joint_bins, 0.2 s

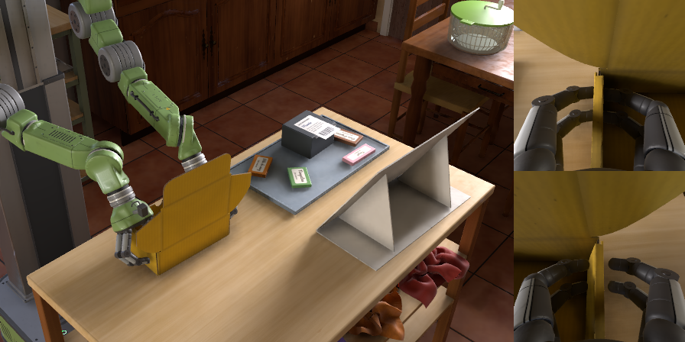R joints -18 -26 77 34 0 -60 133, 601 -84 29, 61 -2 -79, -4 -100 0, 23, tips 18 -20 130, 18 20 130, -18 19 131, -18 -24 132. L joints -10 -25 80 31 8 -55 114, 616 125 27, 62 -3 -79, -5 -100 -1, 4, tips 18 9 127, 18 -11 132, -18 -11 132, -18 9 129. Torso joints 745. Base. Camera 1498 -717 1068, -55 60 -59, 73 69 3

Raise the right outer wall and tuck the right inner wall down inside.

128 129 127 126 129 127 128 25 128 133 125 128 121 124 128 120 124 128 135 124 128 128 128 128 128 128 128 4 128 136 134 128 118 133 128 115 136 128 141 139 128 128 128 128
